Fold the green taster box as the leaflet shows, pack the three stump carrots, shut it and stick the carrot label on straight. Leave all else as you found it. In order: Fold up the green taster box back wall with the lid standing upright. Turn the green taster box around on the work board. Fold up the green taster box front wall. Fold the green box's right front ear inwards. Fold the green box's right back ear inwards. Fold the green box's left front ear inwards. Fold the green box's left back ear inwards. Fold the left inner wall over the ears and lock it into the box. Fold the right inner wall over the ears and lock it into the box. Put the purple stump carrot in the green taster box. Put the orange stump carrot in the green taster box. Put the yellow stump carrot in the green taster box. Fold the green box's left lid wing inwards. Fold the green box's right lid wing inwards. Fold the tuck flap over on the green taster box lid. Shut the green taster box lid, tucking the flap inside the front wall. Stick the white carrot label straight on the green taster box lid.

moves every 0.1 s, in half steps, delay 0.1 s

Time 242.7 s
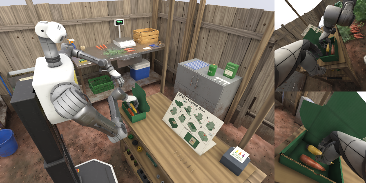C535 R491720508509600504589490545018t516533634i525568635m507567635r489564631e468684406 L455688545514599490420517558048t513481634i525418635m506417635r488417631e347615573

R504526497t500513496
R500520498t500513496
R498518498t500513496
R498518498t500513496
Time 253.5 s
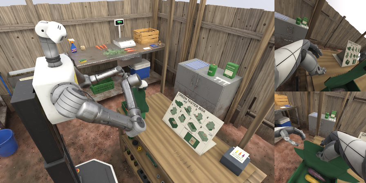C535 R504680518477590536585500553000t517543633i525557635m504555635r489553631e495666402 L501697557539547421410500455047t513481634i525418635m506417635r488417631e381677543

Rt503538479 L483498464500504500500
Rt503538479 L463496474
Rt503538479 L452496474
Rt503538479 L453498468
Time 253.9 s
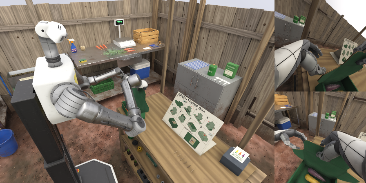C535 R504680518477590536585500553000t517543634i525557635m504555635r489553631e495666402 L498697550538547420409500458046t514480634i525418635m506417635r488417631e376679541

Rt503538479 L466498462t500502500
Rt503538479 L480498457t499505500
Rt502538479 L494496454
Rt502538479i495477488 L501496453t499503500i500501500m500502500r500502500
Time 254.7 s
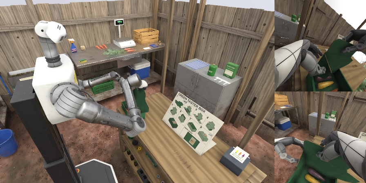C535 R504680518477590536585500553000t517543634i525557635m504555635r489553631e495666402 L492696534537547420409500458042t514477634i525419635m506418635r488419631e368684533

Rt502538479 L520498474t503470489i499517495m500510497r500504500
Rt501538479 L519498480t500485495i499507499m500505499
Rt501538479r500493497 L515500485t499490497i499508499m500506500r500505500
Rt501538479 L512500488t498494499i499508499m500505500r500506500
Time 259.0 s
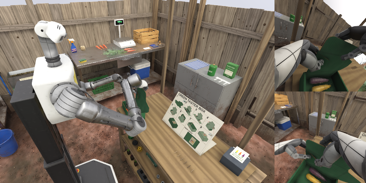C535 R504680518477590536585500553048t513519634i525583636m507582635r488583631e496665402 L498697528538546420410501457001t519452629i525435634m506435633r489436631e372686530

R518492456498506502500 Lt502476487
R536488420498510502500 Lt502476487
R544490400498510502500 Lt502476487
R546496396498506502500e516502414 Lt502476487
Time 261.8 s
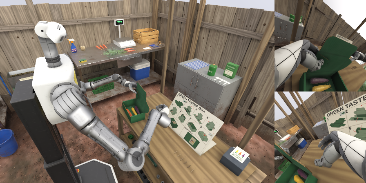C535 R539698478451547574583500555048t513519634i525583635m507582635r488583631e490673355 L499696527538546420410501457001t519452629i523435634m506435633r489436631e372686530

Re451548552 Lt501477487
Re451542556 Lt500477487
Re465528543 Lt500477487
R500500498 Lt500477487
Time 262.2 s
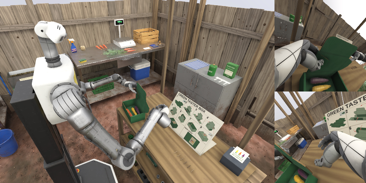C535 R538698478451547574583500555048t513519634i525583635m507582635r488583631e479684365 L499696527538546420410501457001t519452629i523435634m506435633r489436631e372686530

Lt500477488
Lt500477488
Lt500477488i499519493
R498498500 Lt500477488
R488498510 Lt500477488
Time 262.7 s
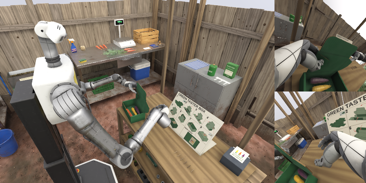C535 R538698478451547574583500555048t513519634i525583635m507582635r488583631e477685367 L499696527538546420410501457001t519452629i524435634m506435633r489436631e372686530

R475500521500502500500 Lt500477488i498518493
R469500528 Lt500477488
R466498527500502500500 Lt500477488
R463498509 Lt500477488
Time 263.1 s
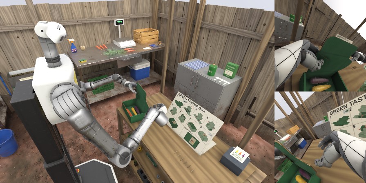C535 R534698482452547574584500555048t513519634i525583635m507582635r488583631e474687369 L498697527538546420410501457001t519452629i526435634m506435633r489436631e372686530

R461500485 Lt500477488
R453500478 Lt500476488
R448500483 Lt500476488
R449500497 Lt500476487i497517493
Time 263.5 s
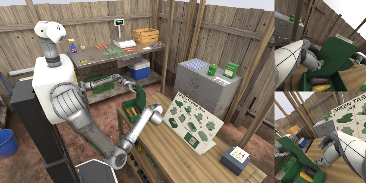C535 R526698482452547574584500554045t514522634i525583635m507582635r488583631e468690368 L498697527538546420410501457001t519452630i526435634m506435633r489436631e372686530

R455500508t499495501 Lt500476487
R461498521t499494501 Lt500476487
R467496531t499497501i500498500m500499500r500498500 Lt500476487
R472498536t500502500e492504524 Lt500476487
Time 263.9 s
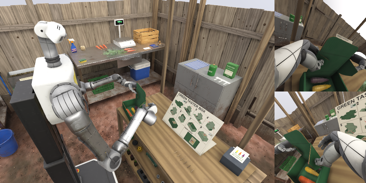C535 R516698483452547574584500554046t514521634i525583635m507582635r488583631e461693368 L498697527538546420410501457001t519452630i525435634m506435633r489436631e372686530

R478498537t501510498i500495499m500498499r500495500e505498517 Lt500476487
R485500537t502523495i499489498m500494499e512496518 Lt500476487m499509496
R492498534t503529492i499485497m500492498r500496500e515494517 Lt500476488
R497498527t501518496i499492499m500495500e514496518 Lt500477488
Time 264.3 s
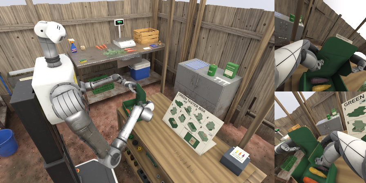C535 R512698491452547574584500554036t515526633i524577635m507580634r488579631e461693372 L499697527538546420410501457001t519452629i525435634m506435633r489436631e373686530

R500500520t499509498i500493499m500495500r500496500e509496517 Lt500477488
R499500516t498503500i500492499m500496500r500494500e510496512 Lt500477487
R500500512t498505499i500492498m500495499r500494500e515494505 Lt500477488i497518493
R503502507t498505499i500495499r500495500e513496504 Lt500477488
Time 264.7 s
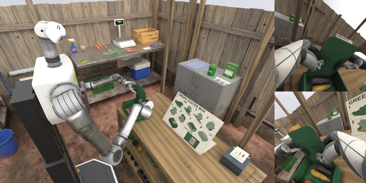C535 R511698497452547574584500554012t517542630i524568633m507573634r488574631e463692375 L499697527538546420410501457001t519452629i525435634m506435633r489436631e373686530

R503502506t498509497i500495498m500496499r500497500e507496505 Lt500477488
Rt498511496i500496499 Lt500477488
R498502500t499514495i500494499m499496500r500498500 Lt500477488i497518492
R496502501t499515495i499494499m499497500r500498500 Lt500477488
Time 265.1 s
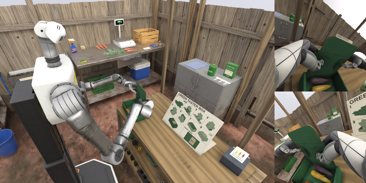C535 R512698498452547574584500554008t517542631i524564632m507568633r488569631e465692375 L499697527538546420410501457001t519452629i525435634m506435633r489436631e373686530

Rt498516495i499492498m500496500r500498500 Lt500477488i498519492
R498502502t499517494i499490497m500496499r500497500 Lt500477488
Rt499518493i499488496m500496499r500497500 Lt500477488
Rt499520491i499487496m500496499r500497500 Lt500477488i497518493
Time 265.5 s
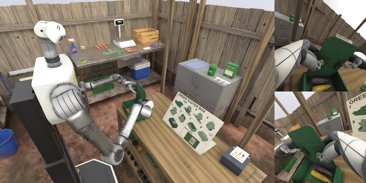C535 R512698497452547574584500554004t518544631i524564633m506564633r488567631e464692375 L499697527538546420410501457001t519452629i526435634m506435633r489436631e373686530

Rt499522490i498486495 Lt500477488
Rt499523490i498486495m500496499 Lt500477488
Rt499524489i498485494r500499500 Lt500477488
Rt499526488i498484494m500495498 Lt500477488
Rt499527488i498483494m500494498r500498500 Lt500477488
Rt499528487 Lt500477488
Rt499529486i498482493 Lt500477488
R496502503t499528486 Lt500477488
Rt498523489i499485494m500495498 Lt500477488
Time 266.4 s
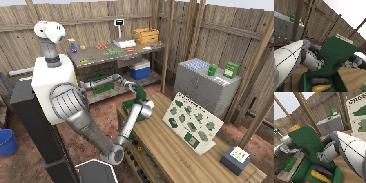C535 R512698497452547574584500554003t518544632i523564634m507562633r489562631e464692375 L499697527538546420410501457001t519452629i526435634m506435633r489436631e373686530

R496502503t498513495i500491497m500497499 Lt500477488
R494502501t500501500i500499500m500499500 Lt500477488
Rt500499500i499500500m500501500r500501500 Lt500477488r500504499
R493500497i499501500 Lt500477488
R493500495t500501500i500499500 Lt500477488
R495500493t500501500i500499500 Lt500477488r500503499
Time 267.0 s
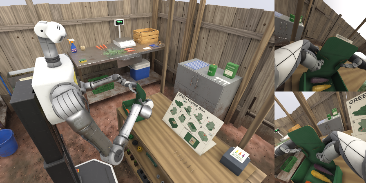C535 R511698497452547574584500554007t517542632i524566635m507564634r489563631e464692375 L498697527538546420410501457001t519452630i526435634m506435633r489436631e372686530

R494500491t500498499i500502499m500502499r500504500 Lt500477488
R493500487t499491500i500505499m500506500r500508500 L500510492t500477488
R495500485t499492500i500502499m500503500r500506500 Lt500477488
R499498482t498489501i500504500m499505500r500507500 Lt500477488
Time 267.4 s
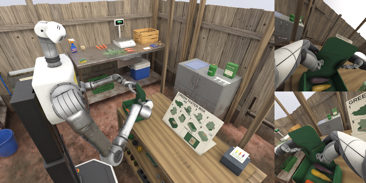C535 R510698496452547574584500554015t517538632i524571635m507569634r488567632e463692373 L498697527538546420410501457001t519452630i526435634m506435633r489435632e372686530

R501498482t498489501i501504500m499505500r500506500 Lt500477488
R502498479t498489501i501506500m499506500r500506500 Lt500477488
R504498479t498490501i501506500m500506500r500505500 Lt500477488i496518492
R504498479t499493501i500505500m500503500 Lt500477488
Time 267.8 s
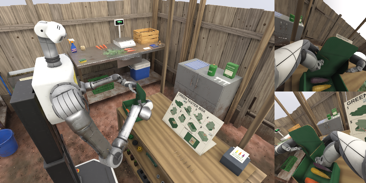C535 R510698493452547574584500554036t514525633i525578635m506576635r488575632e463692370 L498697527538546420410501457001t519452630i526435634m506435633r489435632e373686530

R506500479t500498500m500502500r500504500 Lt500477488
R512500475t500502500i500500501 Lt500477488i497519492
R516498475t500501500i500500501m500502501r500504500 Lt500477488
R518498474i500499500 Lt500477488
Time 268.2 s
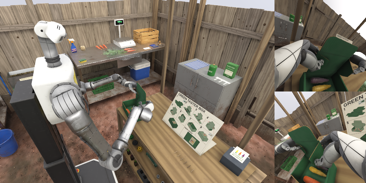C535 R512698489452547574584500554046t513519634i525583635m506580635r488580632e464692367 L499697527538546420410501457001t519452630i524435634m506435633r489436632e373686530

R525500461t500498500m500503500r500503500 Lt500477488
R541500435t500499500 Lt500477488
R542498431i500501500 Lt500477488
R525498459 Lt500477488
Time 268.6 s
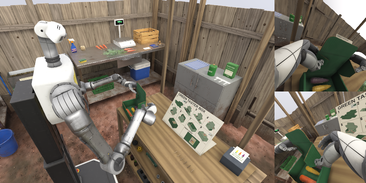C535 R518698480452547574584500554047t513519634i525582635m506583635r488583632e467689359 L499696527538546420410501457001t519452630i524435634m505435633r489436632e373686530

Lt500477488
Lt500477488
Lt500477488
Lt500477488
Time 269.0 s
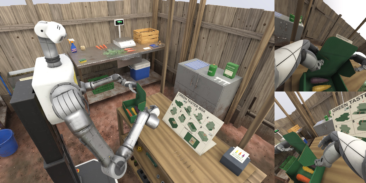C535 R521698475452547574584500554048t513519634i525583635m506583635r488583632e469687355 L499696527538546420410501457001t519452630i524435634m505435633r489436632e373686530

R501498496500500498500 Lt500477488
R506486499490502490500 Lt500477488
R510474500478502480500 Lt500477488
R513464504473502475500 Lt499477488
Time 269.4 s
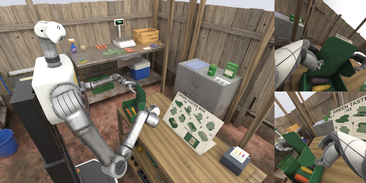C535 R522696475455553572584499554048t513519634i525583635m506583635r488583632e470687355 L499696527538546420410501457001t519452630i524435634m505435633r489436632e373686530

R515464503473502475500 Lt499477488
R515466503471500475500 Lt499477488
R514466501471500473500 Lt499477488
R513466502472502473500 Lt499477489
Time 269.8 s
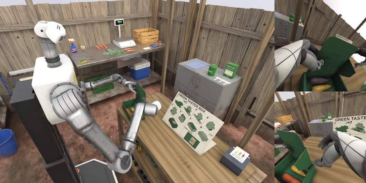C535 R525690476468574559584494554048t513519634i525583635m506583635r488583632e476685360 L499696527538546420410501457001t519452630i524435634m505435633r489436632e373686530

R513466504472502473500 Lt499477489
R513466504471500473500 Lt499478489
R513466504471500475500 Lt499477488
R513468504473502475500 Lt499477488
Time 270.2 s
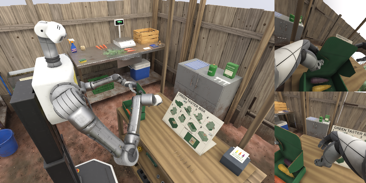C535 R529684476485590541583489555048t513519634i525583635m506583635r488583632e484680365 L499696527538546420410501457001t519452630i524435634m505435633r489436632e373686530

R513470504472502473500 Lt499477488
R511470504471500473500 Lt499478488
R511470506471500475500 Lt499478488
R509466517476500478500 Lt499478488r499503499
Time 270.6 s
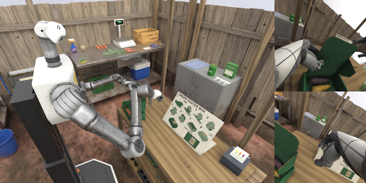C535 R532678476504597522581484557048t513519634i525583635m506583635r488583632e493673372 L499696527538546420410501457001t519452630i524435634m505435633r489436632e373686530

R504462534483500483500 Lt499478488
R498458555490500490500 Lt499478489
R491458571 Lt498478489r500502499
R486462580 Lt498478489
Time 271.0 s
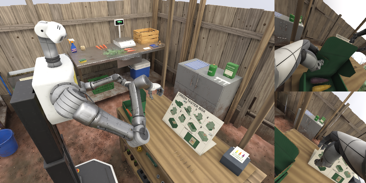C535 R533670485514598511579482558048t513519634i525583635m506583635r488583632e499666384 L499696527538546420410501457001t519452630i524435634m505435633r487436632e373686530

R481470581500500500500e507468582 Lt498478489
R472484580 Lt498478489r500503499
R464496580e497472570 Lt498478489r500504499
R460504581e511454557 Lt498478488
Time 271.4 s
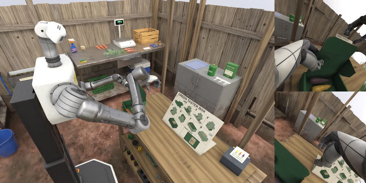C535 R529665503514599510579483558048t513519634i525583635m506583635r488583632e501660402 L499696527538546420410501457001t519452630i524435634m505435633r488436631e373686530

R461508576e515448550 Lt498478488r500503499
R462522546e500478533 Lt498478488r500501499
R457534510e485514509 Lt498478489
R444532482499500504500e480530493 Lt498478489r501502499
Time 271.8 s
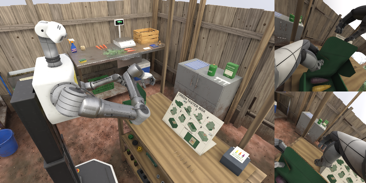C535 R520669516514598510579483558048t513519634i525583635m506583635r488583632e502652413 L499697527538546420409501458001t519452629i524435634m505435633r487435631e373686530

R429522469497500507500e490520490 Lt498478489r501505499
R429538469492500512500e500508490 Lt498477488i499518492
R445560476488500514500t500499500i500499500m500499500r500498500e494514491 Lt498475487i499516493r500506498
R466562484490502514500i500498500m500498500e485520497 Lt498474486i498514494r500504498
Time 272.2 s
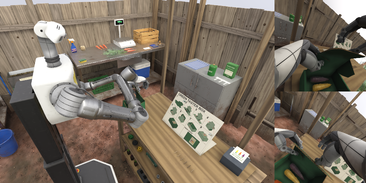C535 R506675511509599506580489559043t514524634i525583635m506583635r488583632e500657411 L498697527538546420409501458001t518454630i525438633m506436633r488434632e372686530

R486554490492506514500t499497501i500499500m500499500 Lt498474486i497512495
R499542494492510512500r500498500e491508506 Lt498474486r500506498
R503534495494510509500t500502500i500497500m500499500e499498506 Lt498474487i498514494
R505522495497506505500t500508498i499493499m500497499e503496504 Lt498475487
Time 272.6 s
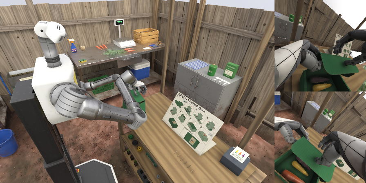C535 R503685510500600500584500555040t514525634i525581635m506582635r488581632e497659411 L498697527538546420409501458001t518454630i524437633m506435633r488434632e372686530

Rt499496500i500498500m500498500 Lt498475488
Rt499493501 Lt498476488
Rt498491502 Lt498476488
Rt499493501 Lt498476488
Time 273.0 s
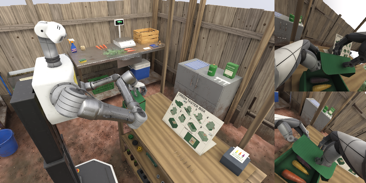C535 R504687509499600499584502554039t514524634i525579635m506580635r488580632e498659411 L498697527538546420409501458001t518453630i525436634m506435633r488435631e373686530

Rt499496501 Lt498476488r500504499
Lt498476488
L500508492501502504500t498476488
Rt500499500 L502508489501504504500t498476488r500503499
Rt500501500 L504506489500504502500t497476488
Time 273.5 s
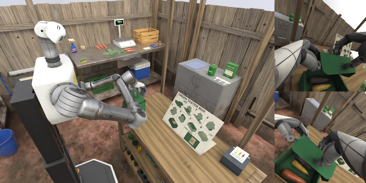C535 R504687509499600499584502554044t513519635i525579635m506580635r488580632e498659411 L498696527538547420409501458001t518453630i525436634m505435633r488435632e373686531

L506504487498506502500t497478489i498514494m501507496
L506502487t495485493i499510496m501505497r500502499
Rt500502499 L504502487500506502500t496490496i500507497m500504498r500501499
Rt501503499 L499500492t498496499i500503499m499502500r500501500
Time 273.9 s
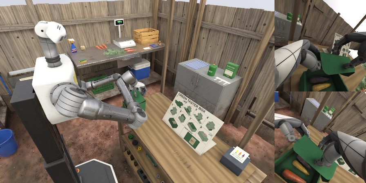C535 R504687509499600499584502554045t513519635i525579635m506580635r488580632e498659411 L499696526535546418408500461001t518453630i524436634m507435633r488435632e374686532

Rt501505499 L493500495t500501500i499500500m499500500r500500501
L491500498i499500500r500499500
Rt501506499 L490500500r500500499
Rt501507499 L489500504m500501500r500500499
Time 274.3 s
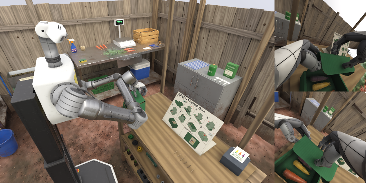C535 R504687509498600499584502554045t513518634i525579635m506580635r488580632e498659411 L499696526533547418407500463005t518455630i524434634m506434634r488434632e374685532

Rt501507499 L487500507t500501500i500499500m500499500r500499500
R500500498500500500500t501507500 L487500508t499507501i500495500m500495500r500494500
L487500508t498509502i500496500m500497500r501495499
L486498513t498514502i500493500m500494500r501493499
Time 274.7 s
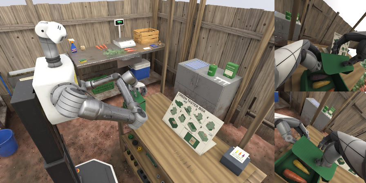C535 R504687509498600499584502554041t514522634i525579635m506580635r488580632e498659411 L497696527533547418407500463011t517458631i525431634m506431634r487430632e372685533

L488498512t498514502i500494501m501495500r501497500
L488498514t497515502i500492501m501491500r500496500
L490498514t499506501i500496501m501496501
Rt500502500 L492498520t499504501i500495501m500495501r500495500
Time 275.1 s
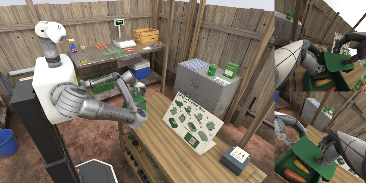C535 R504687509498600499584502554039t514524634i525579635m506580635r488580632e498659411 L495696530533547418407500462035t515474634i525423635m506423634r488424632e371684534

Rt500501500 L492498524i500498500m500499501
L493498528t500503500i500497500m500497500r500495500e505494507
L493498530t500501500i500500499m500501500r500499500
Rt500500501 L488498555t500503500i500498500m500498500r500497500
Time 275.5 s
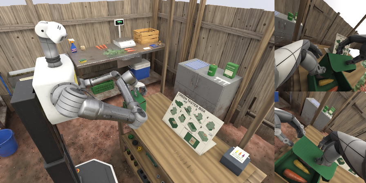C535 R504687509498600499584502554039t514524634i525579635m506580635r488580632e498659411 L493696535533547418407500462043t514478634i525419636m507419636r488419631e370682536

Rt500499500 L482498579502500500500t500501500i501500500m500499500r500499500
L489500563509508494500t499504500i500497500m500496500r500496500
L503504526521518490500
L513504504526522487500
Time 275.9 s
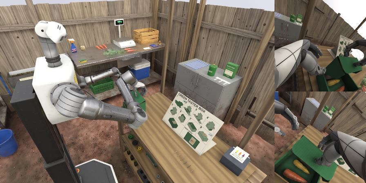C535 R504687510498600499584502554041t514522634i525579635m506580635r488580632e498659411 L490697548532548418407502465047t513481634i525417635m507417635r488417631e371678542

L514504497528522487500
L514504499528522485500
L512504500526522485500
L512506500526522487500
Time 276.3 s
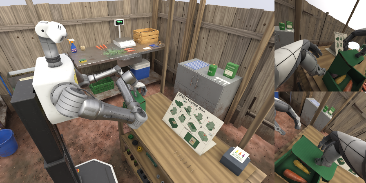C535 R504687509498600499584502554041t514522634i525579635m506580635r488580632e498659411 L493698550525561424403517482052t513483634i525415635m507415635r488415631e378676545

L512504500528522487500
L512504500528522487500
L512506500526522487500
L512506500526522487500
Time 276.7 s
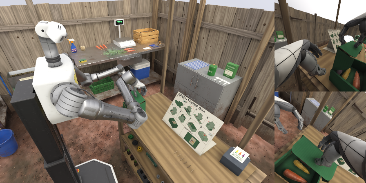C535 R504687509498600499584502554041t514522634i525579635m506580635r488580632e498659411 L496701551520572434404529503052t513483634i525415635m507415635r488415631e384674547

L512504500526522485500
L510504498528522485500
L510506498528522487500
L512506498528522487500
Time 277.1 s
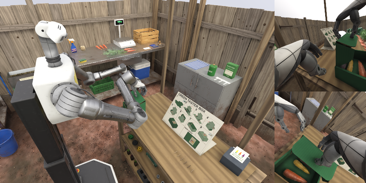C535 R504687509498600499584502554041t514522634i525579635m506580635r488580632e498659411 L498703552518582445410536524052t513483634i525415635m507415635r488415631e389672548

L512506500526522487500
L510506500526522487500
L510504498526524485500
L510506498526524485500
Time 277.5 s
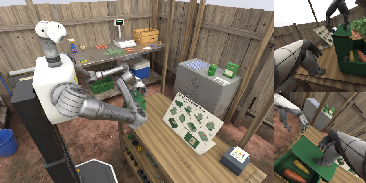C535 R504687509498600499584502554041t514522634i525579635m506580635r488580632e497659411 L501705553519589459420538546052t513483634i525415635m507415635r488415631e394670549

L511510494524522487500
L517522470515524493500
L524538443502526500500
L528548422491526506500
